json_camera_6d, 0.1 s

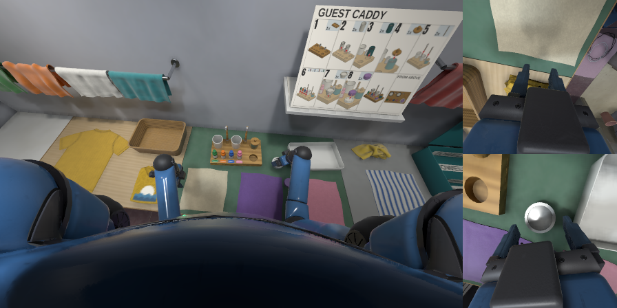R 292 44 907, -11 19 98, 93 -32 17, 89. L -263 142 802, 0 47 88, -7 88 -47, 41. Base. Camera 901, 0 -47 -88
{"right": {"position": [0.292, 0.044, 0.907], "rotation": [-0.341, -0.929, 0.145, 0.934, -0.317, 0.167], "gripper": 0.089}, "left": {"position": [-0.263, 0.142, 0.802], "rotation": [0.997, 0.060, -0.038, -0.071, 0.878, -0.473], "gripper": 0.041}, "base": [0.000, 0.000, 0.000]}

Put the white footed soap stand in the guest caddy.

{"right": {"position": [0.291, 0.044, 0.911], "rotation": [-0.341, -0.929, 0.145, 0.934, -0.317, 0.167], "gripper": 0.089}, "left": {"position": [-0.263, 0.142, 0.802], "rotation": [0.997, 0.060, -0.038, -0.071, 0.878, -0.472], "gripper": 0.041}, "base": [0.000, 0.000, 0.000]}
